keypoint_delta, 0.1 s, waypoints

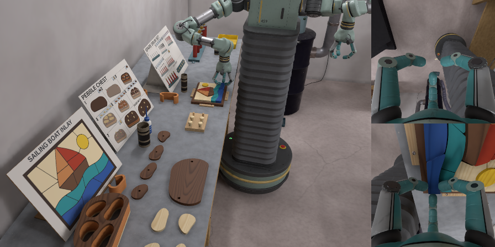R 220 950 1845, 1 100 0, -74 1 67, 23, tips 0 -20 133, 17 10 133, -16 9 133. L 762 689 1627, 0 100 0, -93 0 -37, 33, tips 0 24 133, 21 -12 133, -21 -13 133. Base. Camera 981, 0 55 83, 100 0 0

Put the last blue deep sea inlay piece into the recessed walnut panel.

R501500500489500510511499491t500503499i498496498m501500499 L500500500497500499505500502t500501500i500500500m500500500 B500500500
